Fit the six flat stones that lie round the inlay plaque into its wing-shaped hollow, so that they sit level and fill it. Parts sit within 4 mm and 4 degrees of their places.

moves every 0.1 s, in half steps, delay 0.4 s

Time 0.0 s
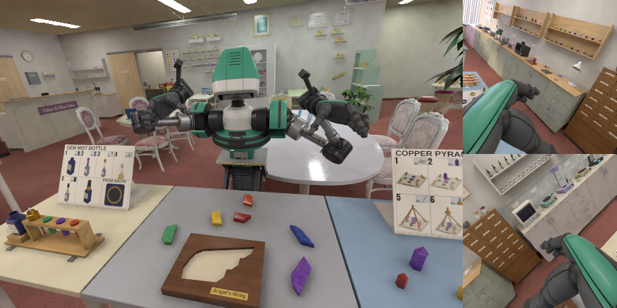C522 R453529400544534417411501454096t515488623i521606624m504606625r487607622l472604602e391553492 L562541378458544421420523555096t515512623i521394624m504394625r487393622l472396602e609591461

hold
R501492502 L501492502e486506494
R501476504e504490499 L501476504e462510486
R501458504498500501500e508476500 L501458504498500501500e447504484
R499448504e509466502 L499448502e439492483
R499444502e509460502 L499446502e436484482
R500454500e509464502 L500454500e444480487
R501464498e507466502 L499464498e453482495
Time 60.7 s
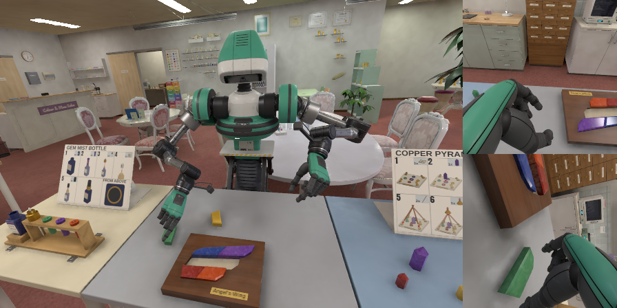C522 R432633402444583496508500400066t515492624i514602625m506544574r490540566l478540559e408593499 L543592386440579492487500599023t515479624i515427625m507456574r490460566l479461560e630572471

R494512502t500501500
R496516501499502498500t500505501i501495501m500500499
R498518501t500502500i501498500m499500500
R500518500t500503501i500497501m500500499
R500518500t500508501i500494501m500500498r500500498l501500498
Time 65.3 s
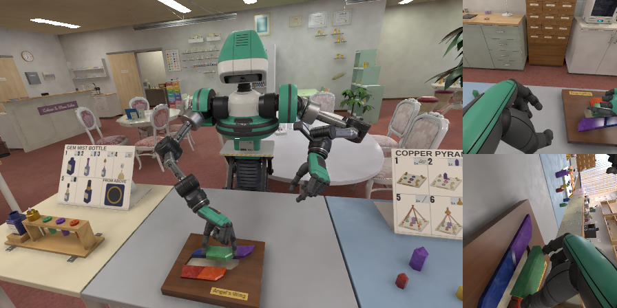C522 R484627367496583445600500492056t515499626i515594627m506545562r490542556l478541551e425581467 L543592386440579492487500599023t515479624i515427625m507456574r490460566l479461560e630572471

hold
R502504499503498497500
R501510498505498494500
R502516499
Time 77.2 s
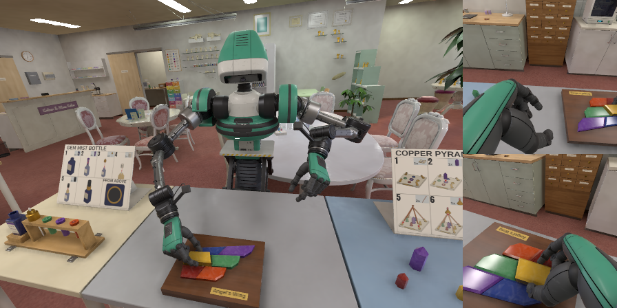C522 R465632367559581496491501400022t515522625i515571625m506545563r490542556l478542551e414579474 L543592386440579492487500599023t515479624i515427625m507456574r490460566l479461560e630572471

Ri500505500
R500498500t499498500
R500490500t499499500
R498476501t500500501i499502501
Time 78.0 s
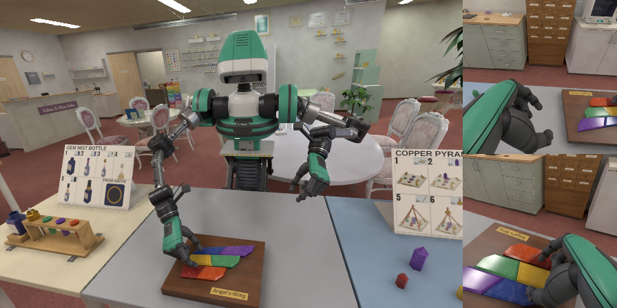C522 R465631368559581496491502400029t515517624i515578625m506545563r490542556l478542551e414579474 L543592386440579492487500599023t515479624i515427625m507456574r490460566l479461560e630572471

R433436514t500483500i500513501m500499505r500500502l500500502e464468525
R427438515500500500500i500510500m500499504r500500502
R425438516i501505500r500500502l501500502
R428442517r500500502
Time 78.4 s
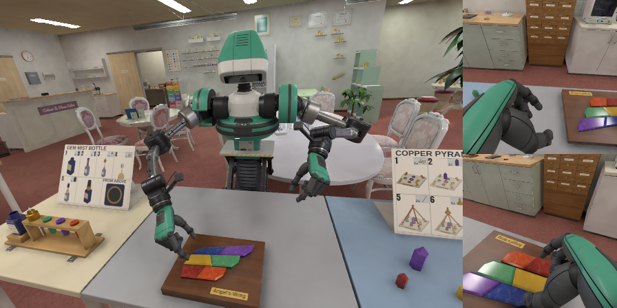C522 R459620369559581495491501400047t515506625i515589625m506545569r490540562l478540555e410575476 L543592386440579492487500599023t515479624i515427625m507456574r490460566l479461560e630572471

R434450516498500501500r500500502l500500502
R449464511l500500502
R464478506
R482490503
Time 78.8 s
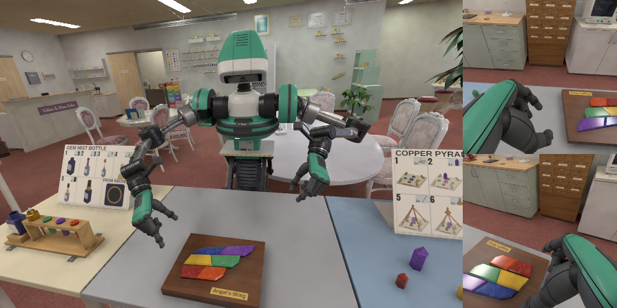C522 R444607372558581495490501400066t515492624i515602625m506544574r490540564l478540557e403569481 L543592386440579492487500599023t515479624i515427625m507456574r490460566l479461560e630572471

R494496502
hold
hold
hold
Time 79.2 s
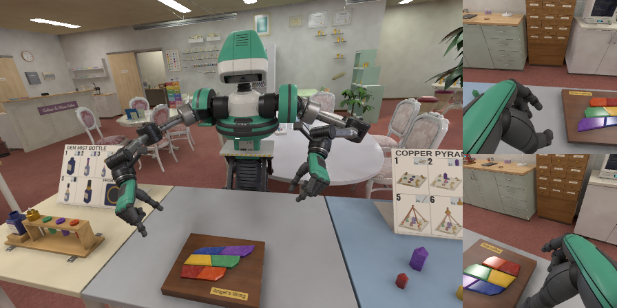C522 R435600374558581494490500400067t515492624i515602625m506544574r490540566l478540559e399566485 L543592386440579492487500599023t515479624i515427625m507456574r490460566l479461560e630572471

hold
R500500500
hold
hold
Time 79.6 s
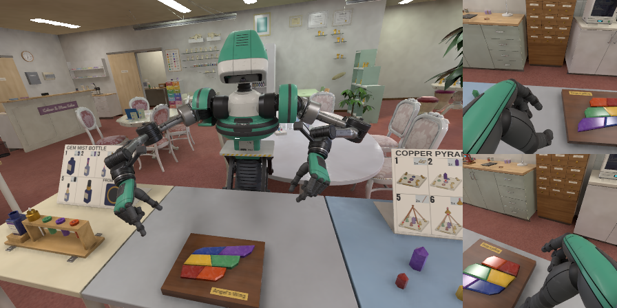C522 R434600374558581494490500400067t515492624i515602625m506544574r490540566l478540559e399566485 L543592386440579492487500599023t515479624i515427625m507456574r490460566l479461560e630572471

hold
hold
hold
hold
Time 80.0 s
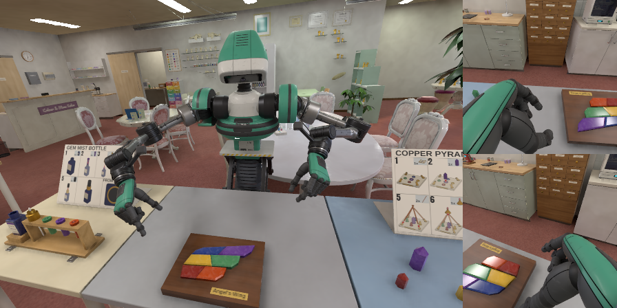C522 R434600374558581494490500400067t515492624i515602625m506544574r490540566l478540559e399566485 L543592386440579492487500599023t515479624i515427625m507456574r490460566l479461560e630572471

done
